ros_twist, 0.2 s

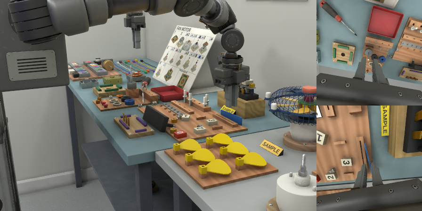R 649 -99 921, 0 0 -100, 98 19 0, 13. L 450 350 1074, 0 0 -100, 8 -100 0, 17. Base. Camera 69 -1175 1274, 28 92 -28, 95 -30 -3

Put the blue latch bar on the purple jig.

right_twist: {linear: {x: -0.003, y: -0.005, z: -0.072}, angular: {x: 0.04, y: 0.01, z: 0.00}}
right_gripper: {position: 0.013}
left_twist: {linear: {x: 0.000, y: 0.000, z: 0.000}, angular: {x: 0.00, y: 0.00, z: 0.00}}
left_gripper: {position: 0.017}
cmd_vel: {linear: {x: 0.000, y: 0.000}, angular: {z: 0.00}}
